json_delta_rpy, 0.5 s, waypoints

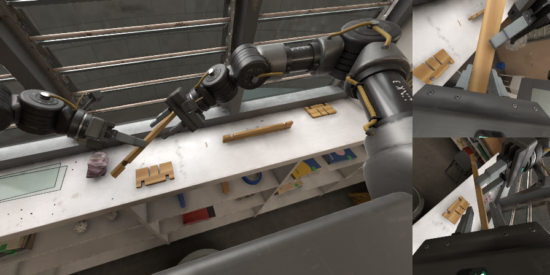R 476 18 244, -2 84 -55, 46 50 74, 37. L 450 83 234, -14 -78 -61, -64 -40 66, 39. Base. Camera 124 -19 613, 61 -17 -78, -27 -96 0

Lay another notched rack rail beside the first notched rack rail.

{"right": {"position": {"x": -0.4, "y": -0.8, "z": 0.8}, "rotation": {"roll": 0.0, "pitch": 0.0, "yaw": -0.1}, "grip": 0.00}, "left": {"position": {"x": -0.5, "y": -1.1, "z": 0.3}, "rotation": {"roll": -0.1, "pitch": -0.1, "yaw": 0.0}, "grip": 0.00}}
